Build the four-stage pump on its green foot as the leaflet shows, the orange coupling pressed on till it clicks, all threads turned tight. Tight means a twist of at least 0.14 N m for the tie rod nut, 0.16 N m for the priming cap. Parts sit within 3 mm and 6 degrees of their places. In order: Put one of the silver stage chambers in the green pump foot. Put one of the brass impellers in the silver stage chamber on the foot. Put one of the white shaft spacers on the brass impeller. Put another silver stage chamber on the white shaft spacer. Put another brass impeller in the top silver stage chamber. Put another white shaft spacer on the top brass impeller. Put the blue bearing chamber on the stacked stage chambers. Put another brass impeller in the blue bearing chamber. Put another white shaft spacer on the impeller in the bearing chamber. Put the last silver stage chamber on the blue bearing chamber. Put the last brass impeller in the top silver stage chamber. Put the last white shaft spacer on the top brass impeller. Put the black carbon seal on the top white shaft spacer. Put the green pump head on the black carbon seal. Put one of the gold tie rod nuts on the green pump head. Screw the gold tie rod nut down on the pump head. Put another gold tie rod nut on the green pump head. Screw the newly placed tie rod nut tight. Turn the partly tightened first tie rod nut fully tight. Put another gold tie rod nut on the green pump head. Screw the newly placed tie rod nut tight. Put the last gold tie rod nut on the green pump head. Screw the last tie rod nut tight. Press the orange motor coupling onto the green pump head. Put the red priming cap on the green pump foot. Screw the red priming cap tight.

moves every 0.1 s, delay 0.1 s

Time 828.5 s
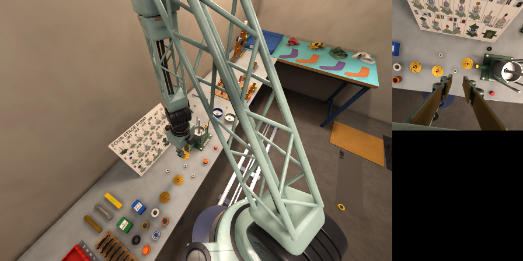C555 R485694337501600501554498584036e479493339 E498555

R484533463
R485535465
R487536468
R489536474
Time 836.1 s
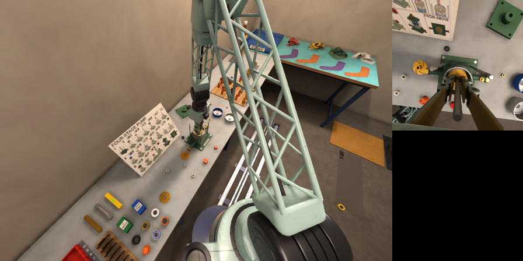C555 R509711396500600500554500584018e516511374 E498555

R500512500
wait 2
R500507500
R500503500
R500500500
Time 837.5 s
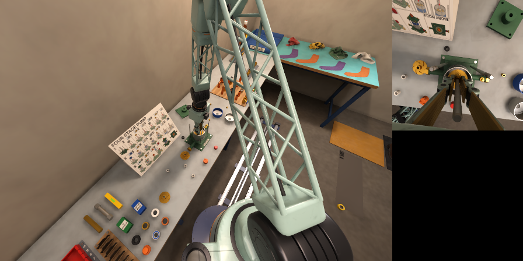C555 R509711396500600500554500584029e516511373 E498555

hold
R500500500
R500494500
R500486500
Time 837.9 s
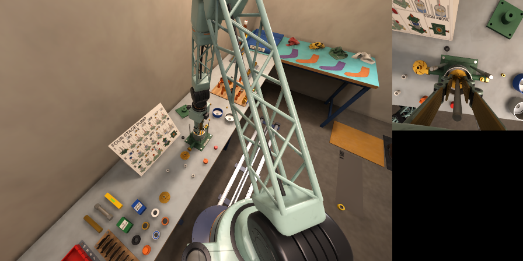C555 R509711396500600500554500584031e516510373 E498555

R500472499
R500461499
R500452500
R500448500
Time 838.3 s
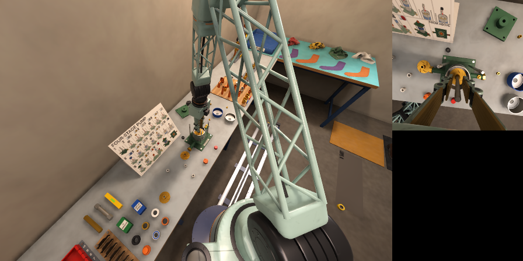C555 R509694396500600501554499584031e519496364 E498555

R500447500
R499447498499500500505
R498448495
R496449491
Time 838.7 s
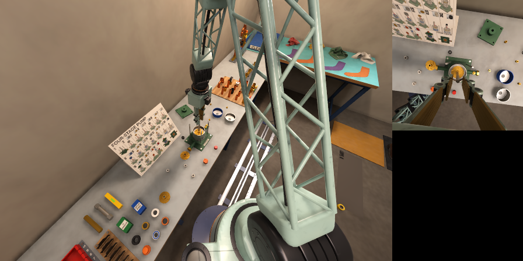C555 R509674395500600501554499584035e523479348 E498555

R494452484
R491458477
R486472468
R483488460
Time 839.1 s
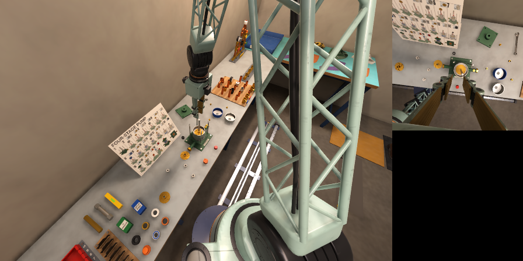C555 R506654387500600502555499584037e524465330 E498555

R482507457
R482520456
R483530459
R484535462
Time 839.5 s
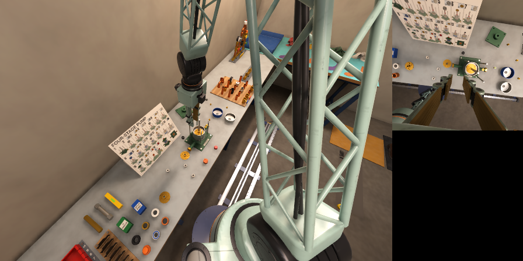C555 R498658369500600502554498584036e515465327 E498555

R487539465
R488542468
R489544471
R489545473
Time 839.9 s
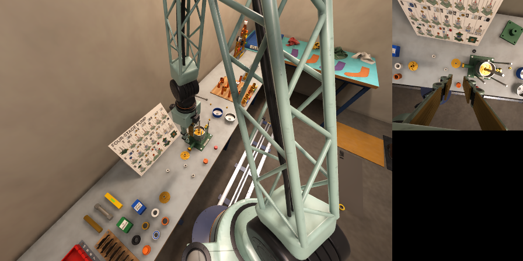C555 R492678352500600501554499584037e501477336 E498555

R490546476
R492547478
R493549482
R494550484
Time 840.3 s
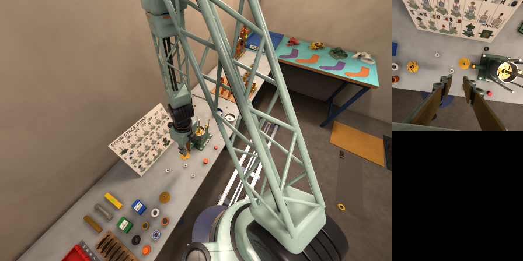C555 R488696344501600500554499584037e484497347 E498555

R495549488
R497545491
R499536495
R500525498
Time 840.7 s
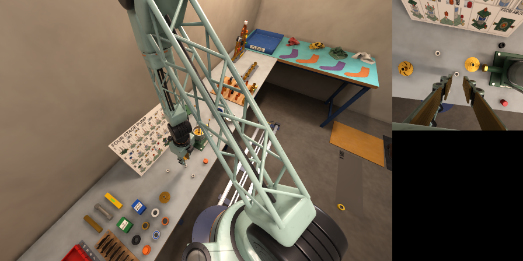C555 R487719338501600500554500584037e473518356 E498555

R500516500
R500511501
R500506500
hold
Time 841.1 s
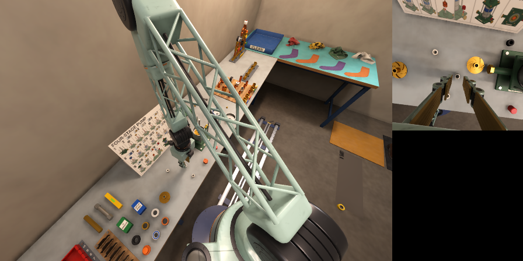C555 R486724339500600500554500584037e471524359 E498555

hold
hold
R499506500
R499512500
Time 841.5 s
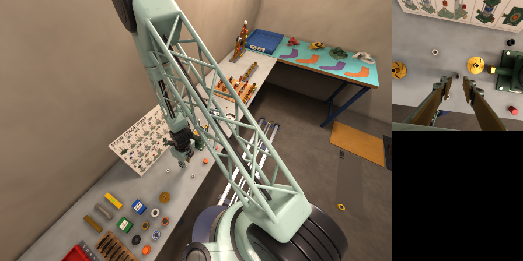C555 R486724339500600500554500584037e471525360 E498555

R498516501
R499517500
R499516500
R500512500
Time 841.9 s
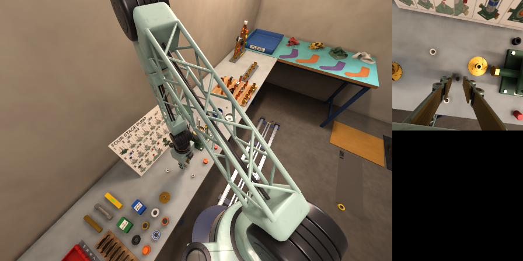C555 R486732339500600500554500584037e468533363 E498555

R500506500
R500502500
hold
R500500500500500500478
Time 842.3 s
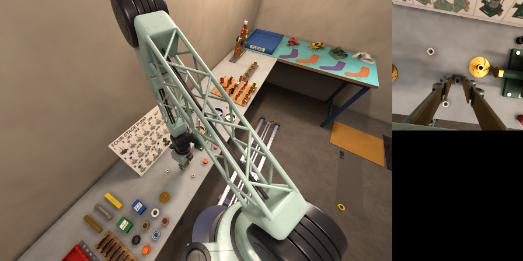C555 R486734339500600500554500584037e468535363 E498555

hold
hold
hold
hold
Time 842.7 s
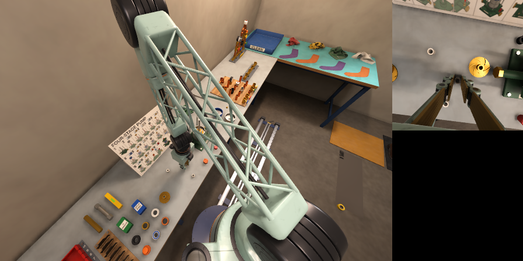C555 R486734339500600500554500584019e468535363 E498555

hold
hold
R500500500500500500493
R500500500500500500504
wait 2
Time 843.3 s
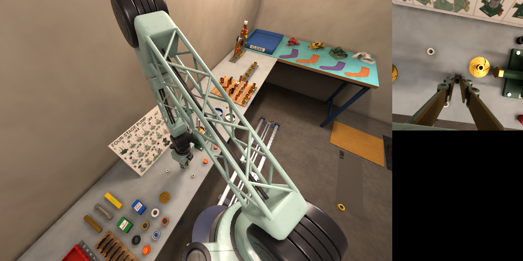C555 R486734339500600500554500584018e468535363 E498555

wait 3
R500493500
R501484500
R502471504
R504462509
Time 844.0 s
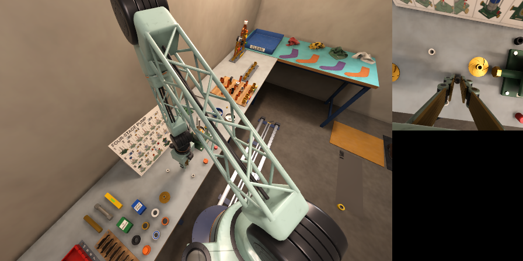C555 R486729339500600500554500584018e470528361 E498555

R507456517
R510454523
R511454527
R512455530
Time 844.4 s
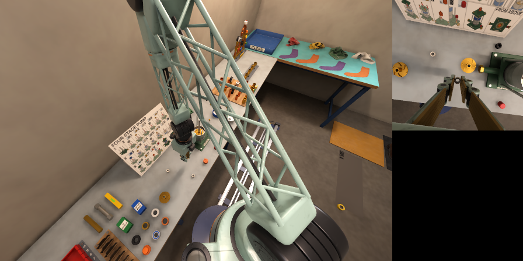C555 R489710347499600500554500584018e486505355 E498555

R513457533
R513460535
R514461536
R514462537
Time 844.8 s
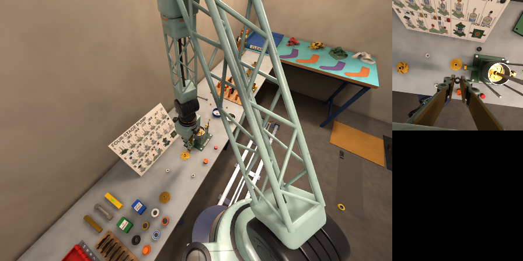C555 R495691361500600500554500584018e503487349 E498555

R516463539
R517465540
R517468542
R518471543
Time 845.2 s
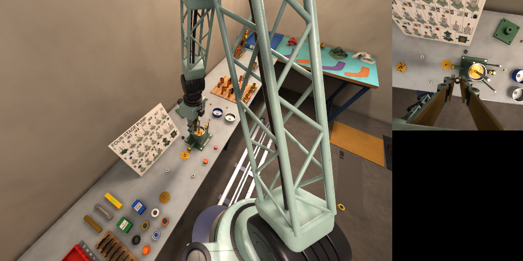C555 R502675378499600499554501584018e517477344 E498555

R517480541
R515490536
R510503525
R506513513
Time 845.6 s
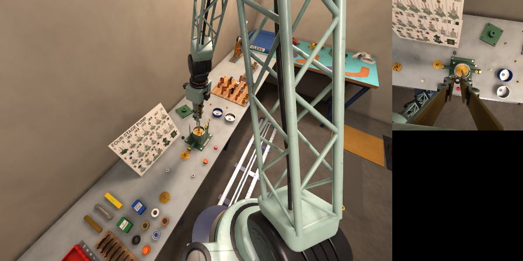C555 R508668394499600498554502584018e524477347 E498555

R502515505
R501513501
hold
R500502500
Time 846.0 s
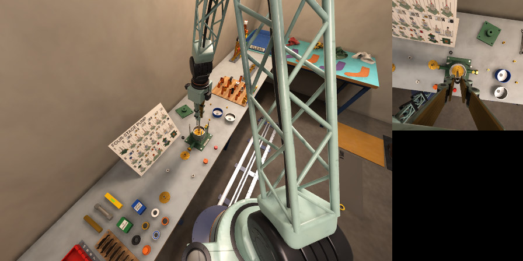C555 R509673396500600500554500584018e523481350 E498555

hold
hold
hold
hold
R500503500
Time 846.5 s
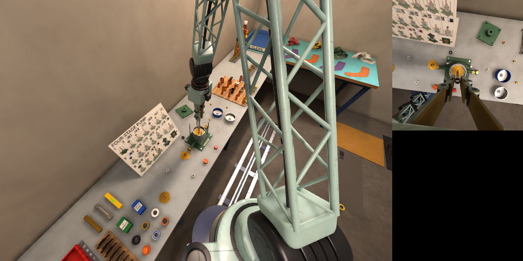C555 R509673396500600500554500584018e523481350 E498555

R500506500
R500509501
R500512500
R500520500
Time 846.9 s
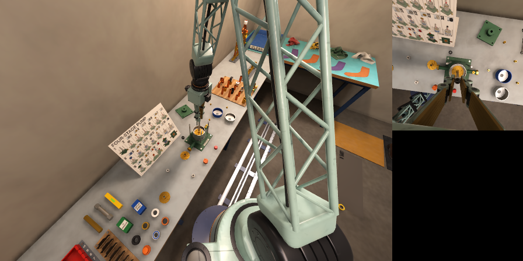C555 R509676396500600500554500584018e522483353 E498555

R500529500
R500538501
R500543500
R500543500
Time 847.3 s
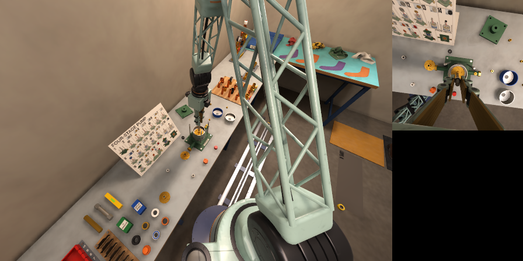C555 R509690396500600499554501584018e519496363 E498555

R500539500
R500528500
R500518500
R500511500
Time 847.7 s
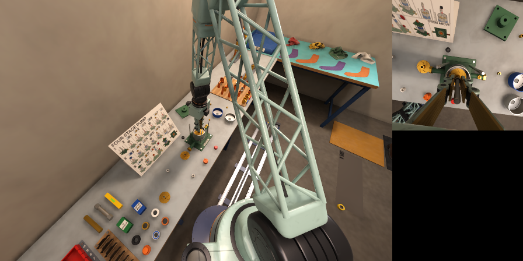C555 R509706396500600500554500584018e517506371 E498555

R500508500
R500504500
R500501500
hold
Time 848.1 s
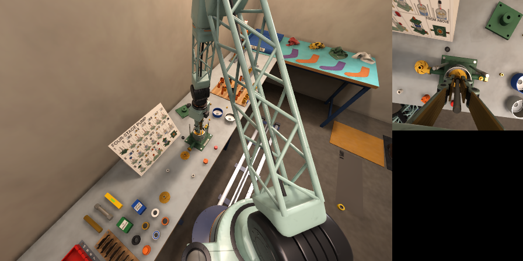C555 R509708396500600500554500584018e516508372 E498555

hold
R500501500500500500513
hold
hold
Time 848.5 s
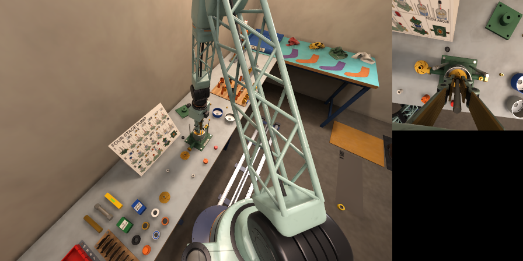C555 R509708396500600500554500584021e516508372 E498555

hold
hold
hold
R500496500
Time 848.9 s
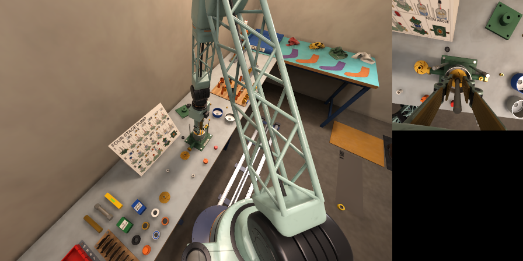C555 R509708396500600500554500584032e516508372 E498555

R500490500
R500480500
R500468500
R500457499
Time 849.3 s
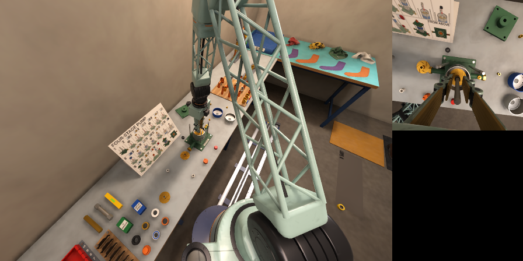C555 R509697396500600501554499584032e518501367 E498555

R500451500
R501451503
R504453507
R510461515499500500540
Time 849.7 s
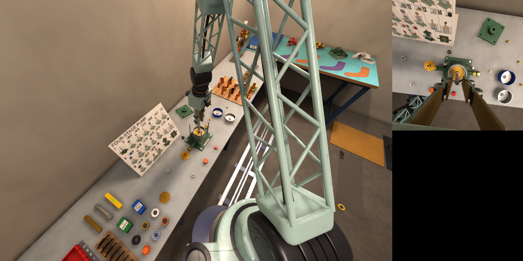C555 R510678397500600501554499584032e523484354 E498555

R516474526499500500540
R522489535499500500540
R526501541499500499540
R528511543500500499540
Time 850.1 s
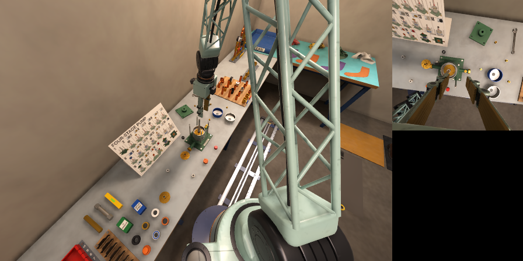C555 R520672413500600499554501584079e531484355 E498555

R528517542500500500534
R528521540
R527523540502500499500
R525526540
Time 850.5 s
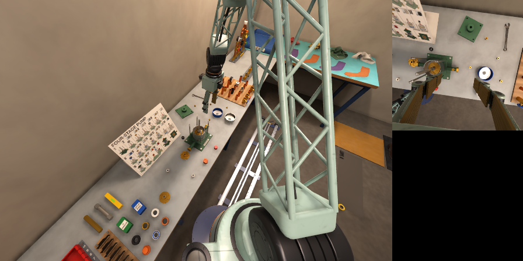C555 R530680428499600498554502584106e539495367 E498555

R524529538
R524531537
R524532536
R523534534
